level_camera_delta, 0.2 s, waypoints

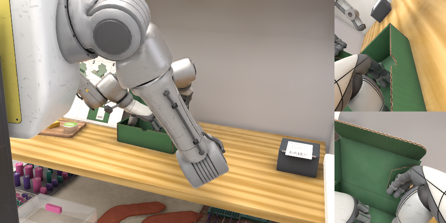R 26 404 1242, -29 92 25, 45 -10 89, 73, tips 11 5 134, 26 93 136, 7 95 135, -12 97 132. L -68 521 1270, 6 97 25, -99 4 9, 65, tips 12 -10 134, 25 -92 135, 7 -92 135, -12 -93 132. Base. Camera 540, 1 31 95, 100 -3 0

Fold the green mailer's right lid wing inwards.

R512500486499499501502t500501500i499504500m500501500r500500500 L499515499500498503508t500502501i503490500m500500500r500500500 B500500500
